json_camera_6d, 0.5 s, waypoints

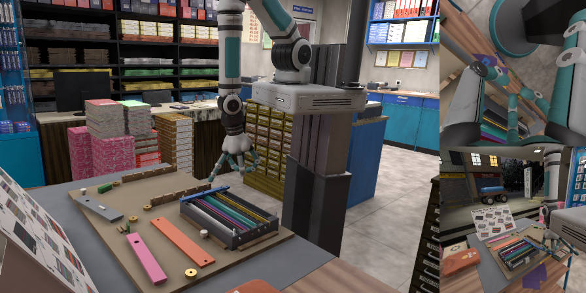R 79 92 1136, 19 92 34, 60 16 -78, 28, tips 0 -22 132, 113 -37 129, 13 18 133, -13 18 133, -111 -36 131. Base. Camera 485, 2 -96 -27
{"arm": {"position": [0.079, 0.092, 1.136], "rotation": [0.775, -0.349, 0.526, 0.603, 0.164, -0.780], "gripper": 0.028, "thumb": [0.000, -0.022, 0.132], "index": [0.113, -0.037, 0.129], "middle": [0.013, 0.018, 0.133], "ring": [-0.013, 0.018, 0.133], "little": [-0.111, -0.036, 0.131]}, "base": [0.000, 0.000, 0.000]}

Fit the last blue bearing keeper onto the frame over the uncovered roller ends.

{"arm": {"position": [0.026, 0.098, 1.141], "rotation": [0.698, -0.253, 0.670, 0.715, 0.184, -0.675], "gripper": 0.028, "thumb": [0.000, -0.022, 0.132], "index": [0.112, -0.037, 0.130], "middle": [0.012, 0.018, 0.133], "ring": [-0.013, 0.018, 0.133], "little": [-0.113, -0.037, 0.129]}, "base": [0.000, 0.000, 0.000]}
